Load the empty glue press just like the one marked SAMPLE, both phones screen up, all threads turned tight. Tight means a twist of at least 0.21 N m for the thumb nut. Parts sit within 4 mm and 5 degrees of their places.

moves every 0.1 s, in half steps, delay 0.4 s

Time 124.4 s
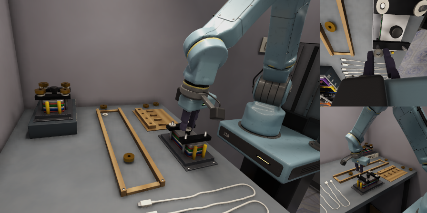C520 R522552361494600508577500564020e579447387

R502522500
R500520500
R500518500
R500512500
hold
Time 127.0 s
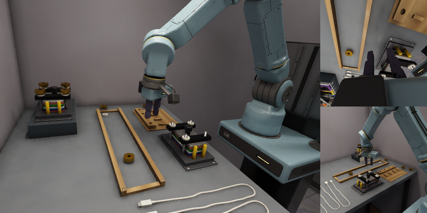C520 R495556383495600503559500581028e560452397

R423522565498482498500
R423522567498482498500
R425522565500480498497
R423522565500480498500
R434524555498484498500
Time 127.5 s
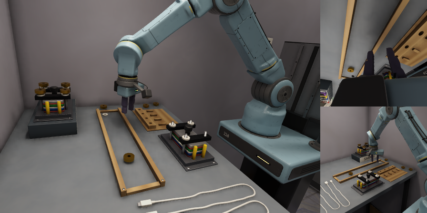C520 R473562401498600501543500590028e543463408

R454526540498490500500
R474522522500494500500
R490510508
hold
R500500500
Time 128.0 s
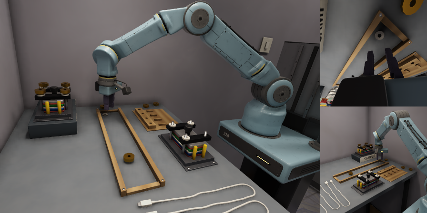C520 R454568418500600500527500596025e528479420

hold
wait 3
R500508498500498500503
R500514498
R500518498500498500500
R500516500500498500500
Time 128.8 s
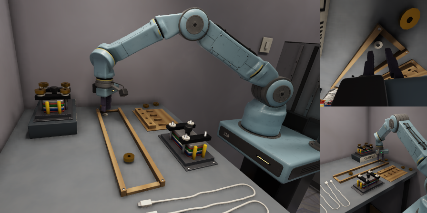C520 R452570420500600500526500597025e525484422

hold
hold
R500500500
hold
hold
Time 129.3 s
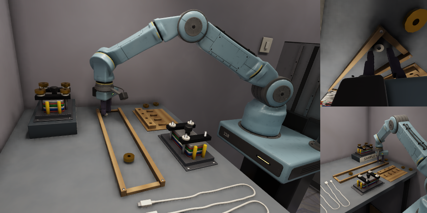C520 R452574420500600500524500597028e524485422

hold
R500504500
R498508500
R498512500
R500510500
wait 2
R500500500500500500485
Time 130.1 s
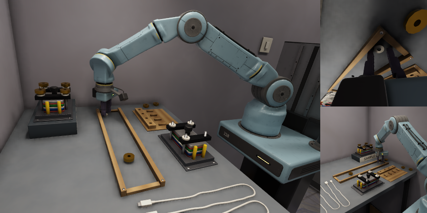C520 R451575420500600500524500597028e524486422

hold
hold
hold
hold
hold
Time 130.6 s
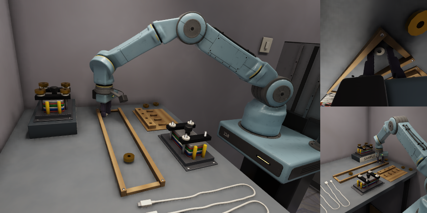C520 R451576420500600500524500597024e523487422

R500476500500500500490
R504452496
R526440482
R552446468
R574458457
R584472451
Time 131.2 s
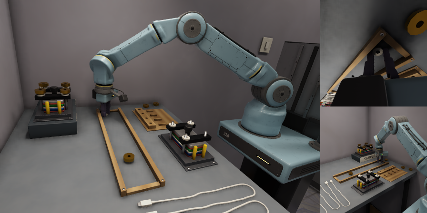C520 R451574420500600500524500597019e524486422

R586478449
R588478447
R588478447
R588476447
R586476447
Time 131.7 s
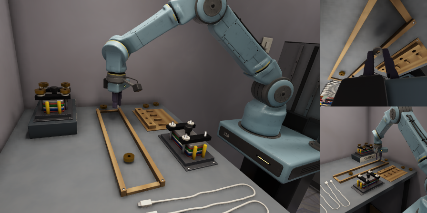C520 R467562411500600500524500597019e536468417

R586478447
R588478447
R588478449
R586482449
R588486447
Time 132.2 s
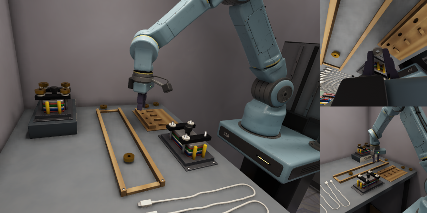C520 R491555396500600500524500597019e553453410

R588492445
R590496445
R590496447
R582498451
R562512462
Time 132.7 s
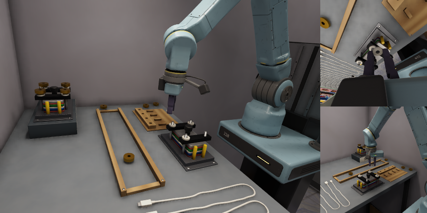C520 R516550382500600500524500597019e571443406

R540522476
R518518488
hold
hold
hold
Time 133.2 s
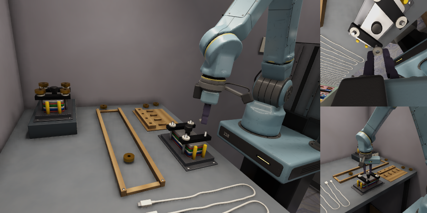C520 R539551368500600500524500597019e583440401

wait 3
R500510500
R500520500498500500500
R500522500
R500520502
R500520500
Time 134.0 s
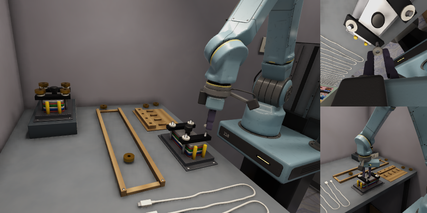C520 R541552367500600500524500597019e582440401

R500520500
R500512500
hold
hold
hold
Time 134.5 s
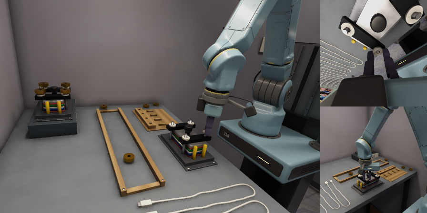C520 R540559367500600499524501597019e578442398

R500500500500500500510
R500500500500500500508
hold
hold
R500498498
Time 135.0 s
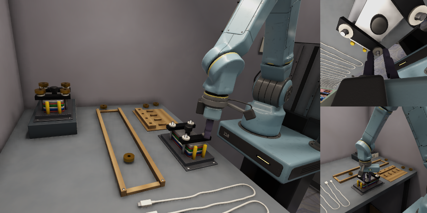C520 R541560367500600499524501597019e578443398

R498496496
R498490496
R500482498
R486474496500482500500
R458468490500454500500
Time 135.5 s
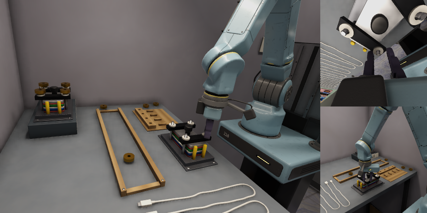C520 R540559367500600499524501597027e578443398

R432476483500430500500
R420490479500412500500
R416506479500406500503e426532507
R414518479500404500500
R412528479500402500500
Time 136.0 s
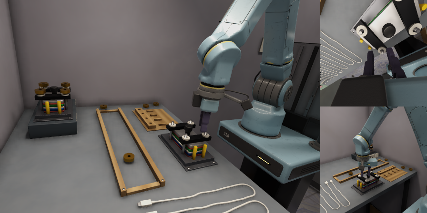C520 R534553365500600499501501600027e578442400

R414536477500404502500
R416540479498404502505
R416542479498406500500
R426542483500418500500
R450538488500444502500
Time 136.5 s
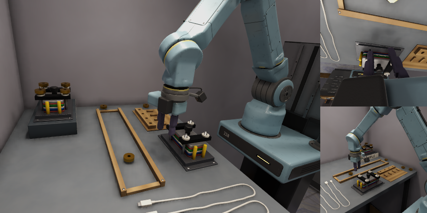C520 R511557359501600500421501562030e558452401

R476528492498468502500
R490514496
hold
hold
hold
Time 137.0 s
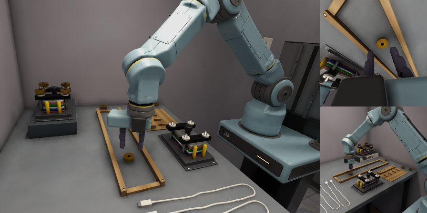C520 R492567355500600500400500496035e540468402

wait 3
R500516502
R500530502500498500500
R500532502
R500526500
R498514500
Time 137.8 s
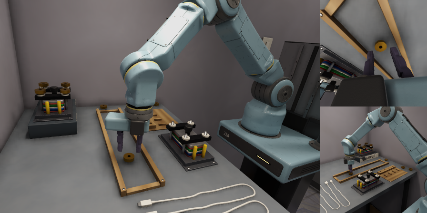C520 R492568354500600500400500493035e539470402

R494506500
hold
R498500500
R500498500500500500483
hold
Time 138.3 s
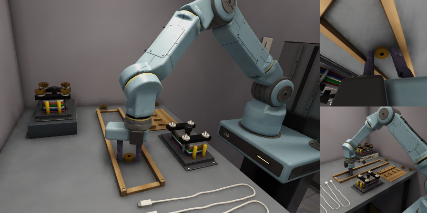C520 R492575354500600500400500493035e536473401

R500500500
hold
hold
hold
hold
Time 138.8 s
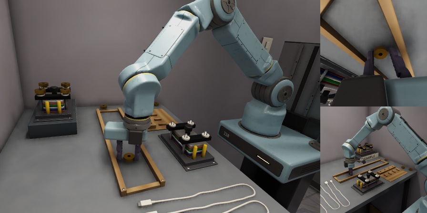C520 R491575354500600500400500492029e536473401

hold
R500490500
R502476502500494500500
R512458516500466500500
R526450532500436500500
R536452544500416500500
R540460548500404500500
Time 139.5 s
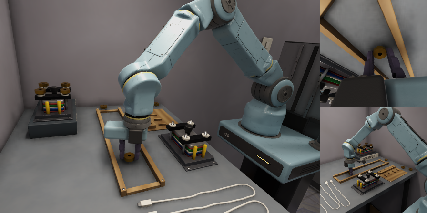C520 R491573354500600500400500492027e536473401

R540464550500400498500
R540464550500402498500
R540464548500402498500
R542464550500400498500
R542466550500400498500
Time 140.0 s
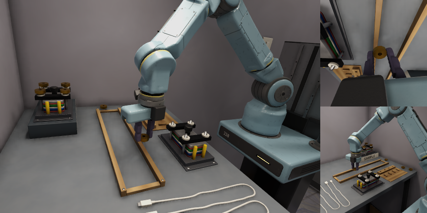C520 R499561365499600500430500429027e542463413

R540468548500402500500
R532484538500422500500
R522502528500444498500
R512508514500470498500
hold
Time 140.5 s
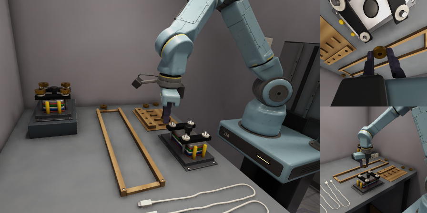C520 R510552379500600500517500402027e549454430

R500500500
R498500500500500500500
hold
hold
hold
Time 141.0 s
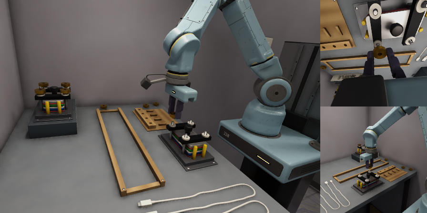C520 R515551384500600500550500414027e553451437

R500510502500500498500
R498518502
R498520502
R500516500
R500512500
R500512500
hold
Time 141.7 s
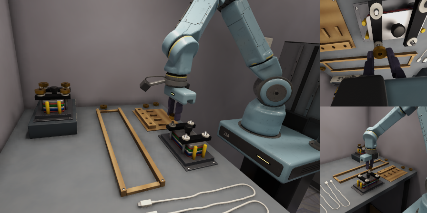C520 R514553384501600500551500414027e551453437

hold
R504500502500544500500
R510500504500590500500
R512500502502608500500e520482478
R512500500502606500500e520484476
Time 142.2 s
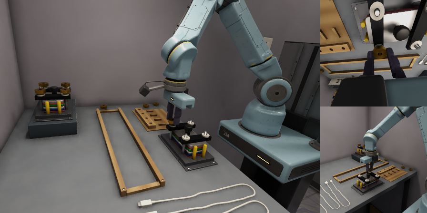C520 R514557384501600500551500414027e549454437

R512500498500606500500e524482470
R512500494500608500500
R510500492502612500500
R508500490502612500500
R506500490500610500500
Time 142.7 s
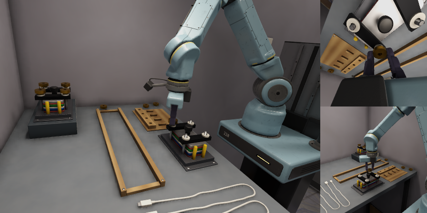C520 R517557385501600500478500402027e553450432

R502500488500610500500
R500500488502612500500
R496500488502612500500
R494498488500612500500
R492498490500616500500
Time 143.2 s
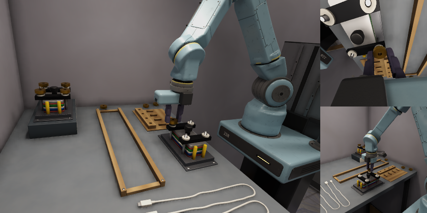C520 R519557382500600499405500470027e560447422

R488498492500616500500
R486498494502616500500
R484498496502618500500
R484498500502618502500
R484498504502616502500
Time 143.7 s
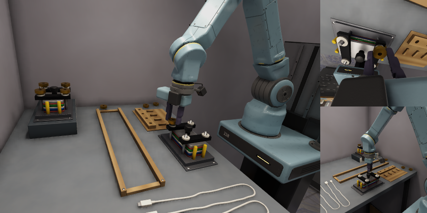C520 R518557379499600499437500577027e564446410

R484498508502618502500
R486498510502618500500
R488498512502618500500
R490498514502618500500
R494498516502616502500e510506476
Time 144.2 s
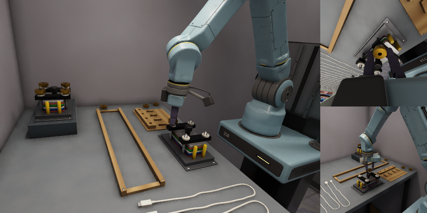C520 R515557378499600500531500595027e566447402

R496498516502616502500e510504476
R500498516500616500500e514506470
R502498516500616500500
R506496516500616500500
R508496514502618500500
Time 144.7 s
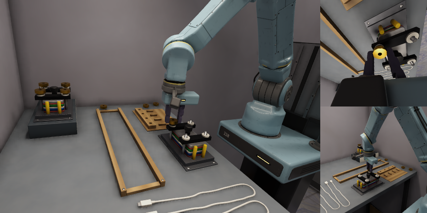C520 R513557380500600501599500513027e569448393

R510496510502618500500
R510496508500602502500
R504496506500558502500
R500496504
hold
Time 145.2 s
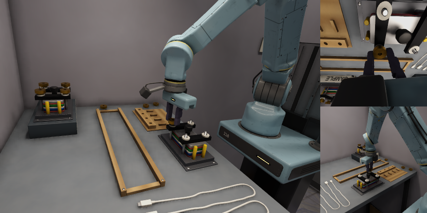C520 R514557384501600500554500416027e574451384

hold
R498496504500500500516
hold
hold
hold
